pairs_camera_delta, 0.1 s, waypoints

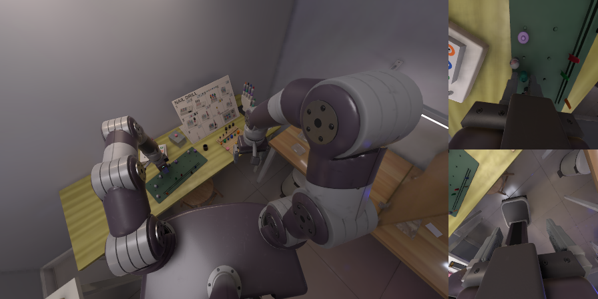R 96 32 645, 0 54 84, 99 -12 8, 94. L -347 116 946, 0 54 84, 62 66 -43, 25. Base. Camera 1675, 0 -54 -84

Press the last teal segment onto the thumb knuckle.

R: position x=+0 y=+0 z=+0 | L: position x=+1 y=+3 z=+3 rotation rx=+0.5 ry=-0.3 rz=-0.6 grip=+1 | base forward=+0 left=+0 turn_left=-0.1
